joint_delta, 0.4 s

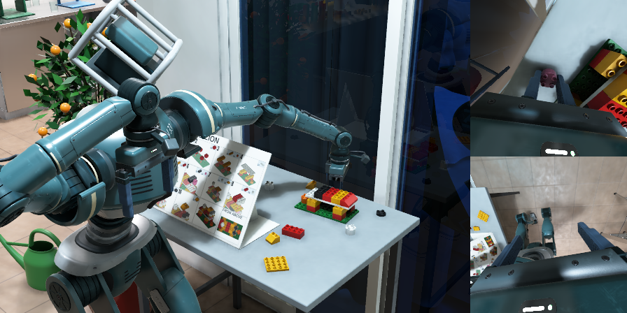R joints 130 54 -84 123 -48 107 -104, 279 -198 436, 0 0 -100, 1 -100 0, 110. L joints 48 79 -87 36 118 -62 -37, 271 748 19, 0 0 -100, 23 -97 0, 30. Torso joints 377. Base. Camera 1009 -970 988, -51 76 -41, 83 55 -3

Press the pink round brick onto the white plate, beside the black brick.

R500501500500500500500500 L525538507553466485528470
